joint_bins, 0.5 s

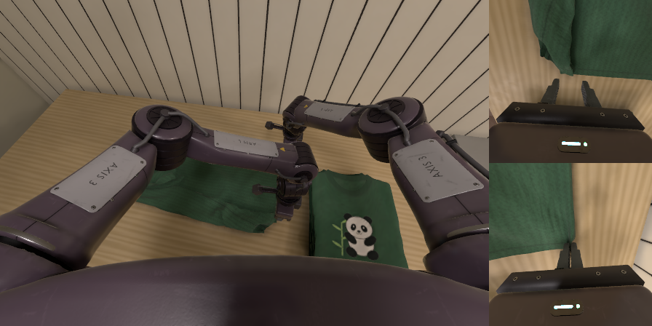R joints 77 10 -129 42 -43 5 -122, 655 -185 25, 26 -6 -96, 94 -20 27, 2. L joints 75 -12 -112 74 -68 -9 75, 354 -123 65, -1 0 -100, 98 -21 -1, 44. Torso joints 840. Base. Head 0 58. Camera 126 -2 736, 53 0 -85, 0 -100 0

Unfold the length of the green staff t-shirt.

128 128 128 128 128 128 128 3 136 141 137 159 117 123 144 102 128 128 128 128 128 128
